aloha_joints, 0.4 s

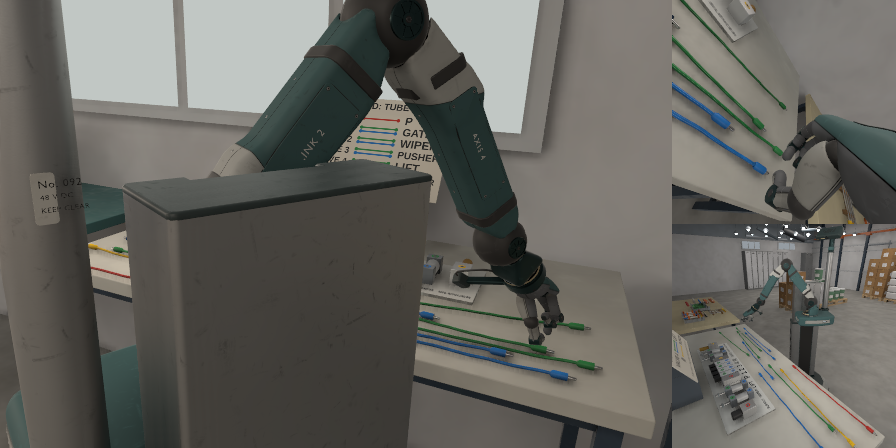R joints 103 30 118 -12 -28, -63 -542 79, -31 -11 -94, 16 -98 6, 9, tips 18 30 106, 18 64 108, 6 43 74. Torso joints 648. Base. Camera -426 226 502, 74 -61 -29, -63 -78 4
[1.790, 0.525, 2.065, -0.218, -0.486, 0.09, 0.018, 0.030, 0.106, 0.018, 0.064, 0.108, 0.006, 0.043, 0.074, 0.648, 0.000, 0.000, 0.000]

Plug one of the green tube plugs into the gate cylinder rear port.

[1.788, 0.685, 1.892, -0.286, -0.770, 0.09, 0.018, 0.030, 0.107, 0.018, 0.064, 0.108, 0.006, 0.044, 0.075, 0.648, 0.000, 0.000, 0.000]
